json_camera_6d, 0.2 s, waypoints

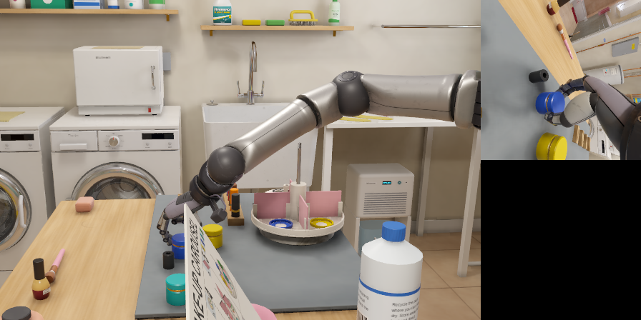R -117 161 1097, 4 84 54, -99 -4 13, 38, tips 13 15 105, 20 65 105, 6 65 105, -8 34 53. Base. Camera 486, 1 -97 -26
{"arm": {"position": [-0.117, 0.161, 1.097], "rotation": [-0.135, 0.537, -0.833, -0.990, -0.041, 0.134], "gripper": 0.038, "thumb": [0.013, 0.015, 0.105], "index": [0.020, 0.065, 0.105], "middle": [0.006, 0.065, 0.105], "ring": [-0.008, 0.034, 0.053]}, "base": [0.000, 0.000, 0.000]}

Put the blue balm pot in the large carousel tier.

{"arm": {"position": [-0.112, 0.135, 1.092], "rotation": [-0.138, 0.539, -0.831, -0.990, -0.044, 0.136], "gripper": 0.023, "thumb": [0.014, 0.025, 0.103], "index": [0.020, 0.058, 0.105], "middle": [0.006, 0.059, 0.104], "ring": [-0.008, 0.034, 0.052]}, "base": [0.000, 0.001, 0.000]}
